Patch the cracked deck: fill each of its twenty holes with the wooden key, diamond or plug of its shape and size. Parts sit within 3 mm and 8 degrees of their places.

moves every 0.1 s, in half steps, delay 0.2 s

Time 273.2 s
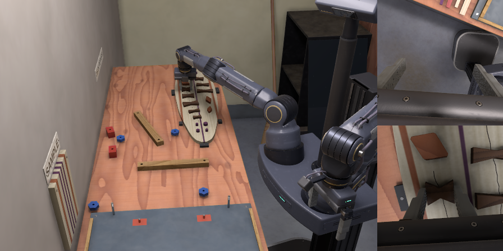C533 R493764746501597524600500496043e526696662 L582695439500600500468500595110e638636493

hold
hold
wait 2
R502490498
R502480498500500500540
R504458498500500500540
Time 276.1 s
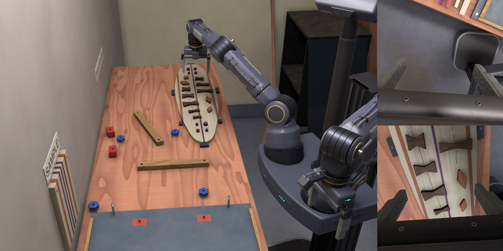C533 R506730726500600500600500496110e533669652 L582695439500600500468500595110e638636493

hold
hold
hold
hold
hold
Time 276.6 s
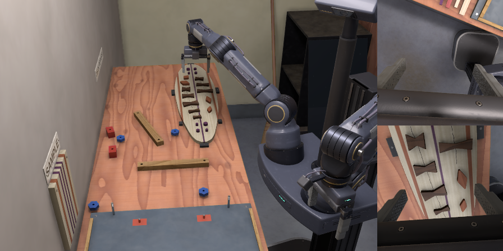C533 R506730726500600500600500496110e533669652 L582695439500600500468500595110e638636493

done
